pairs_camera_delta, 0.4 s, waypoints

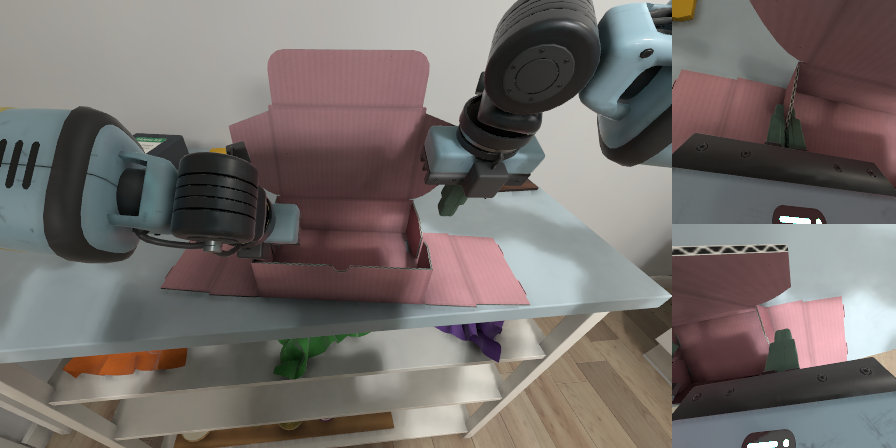R 159 -25 395, 0 53 85, 100 1 -1, 0. L -101 19 458, 3 19 98, 100 3 -4, 2. Base. Head 0 40. Camera 333, 0 -77 -64

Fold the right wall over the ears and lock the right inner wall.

R: position x=+91 y=+42 z=+12 rotation rx=-11.9 ry=+0.9 rz=+1.0 | L: position x=+1 y=+3 z=+3 rotation rx=+0.3 ry=+0.0 rz=+0.2 grip=+1 | base forward=+0 left=+0 turn_left=+0.0
